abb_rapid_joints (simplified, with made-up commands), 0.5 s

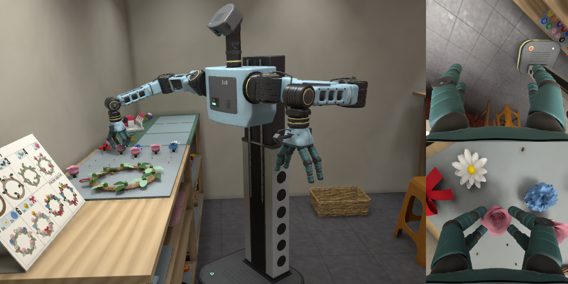R joints 47 88 -62 84 -94 80 52, 375 -572 59, -9 -6 -99, -57 82 0, 34, tips 19 -24 131, 19 26 130, -19 26 131, -19 -26 131. L joints 96 134 -91 130 -91 96 -93, 202 500 159, 0 0 -100, 0 -100 0, 112, tips 19 66 131, 19 -66 131, -19 -66 131, -19 66 131. Torso joints 681. Base. Camera 938 1198 513, -52 -82 -25, -83 55 -5
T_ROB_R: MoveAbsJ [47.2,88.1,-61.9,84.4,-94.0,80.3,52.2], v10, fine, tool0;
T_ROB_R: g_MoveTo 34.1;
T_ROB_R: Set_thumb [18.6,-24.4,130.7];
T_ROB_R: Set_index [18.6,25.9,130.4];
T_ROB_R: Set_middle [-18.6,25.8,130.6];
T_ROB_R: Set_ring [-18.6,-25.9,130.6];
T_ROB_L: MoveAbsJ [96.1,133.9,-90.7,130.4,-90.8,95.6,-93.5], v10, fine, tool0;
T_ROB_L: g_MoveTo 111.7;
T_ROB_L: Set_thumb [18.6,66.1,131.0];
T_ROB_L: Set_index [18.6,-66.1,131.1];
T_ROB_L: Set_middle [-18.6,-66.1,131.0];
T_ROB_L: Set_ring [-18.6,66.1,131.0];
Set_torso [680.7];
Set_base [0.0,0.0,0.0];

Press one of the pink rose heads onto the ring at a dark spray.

T_ROB_R: MoveAbsJ [52.7,86.0,-56.3,89.8,-96.4,91.8,53.9], v150, fine, tool0;
T_ROB_R: g_MoveTo 18.6;
T_ROB_R: Set_thumb [18.5,-22.8,129.6];
T_ROB_R: Set_index [18.6,21.6,129.4];
T_ROB_R: Set_middle [-18.6,21.3,129.5];
T_ROB_R: Set_ring [-18.6,-21.1,129.5];
Set_base [0.1,0.2,0.0];
